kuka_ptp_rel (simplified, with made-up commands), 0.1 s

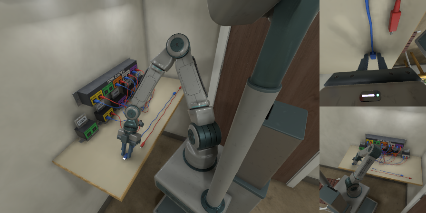R joints 36 39 65 137 -14 19 -68, 350 221 15, -12 49 -86, -97 -24 0, 26. Torso joints 472. Base. Camera -93 442 676, 52 -58 -62, -77 -64 -4

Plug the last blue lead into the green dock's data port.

PTP_REL {A1 0.05, A2 -0.02, A3 0.05, A4 0.03, A5 0.01, A6 -0.01, A7 -0.01}
GRIP(3.8)
